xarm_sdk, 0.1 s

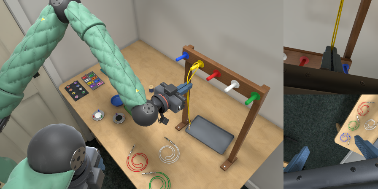R 641 9 507, 0 0 -100, 0 100 0, 110. L 852 436 431, 64 75 -14, -76 65 0, 2. Camera 838 -121 1024, -19 63 -75, 98 17 -11
right.set_servo_cartesian([641.2, 9.0, 507.3, -179.9, -0.1, 180.0])
right.set_gripper_position(850)
left.set_servo_cartesian([852.4, 435.9, 430.8, 178.9, 82.2, -131.7])
left.set_gripper_position(14)

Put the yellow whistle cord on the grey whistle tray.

right.set_servo_cartesian([641.4, 9.2, 507.2, -179.9, -0.1, 180.0])
left.set_servo_cartesian([847.1, 429.0, 429.8, 179.0, 82.2, -131.5])
left.set_gripper_position(0)
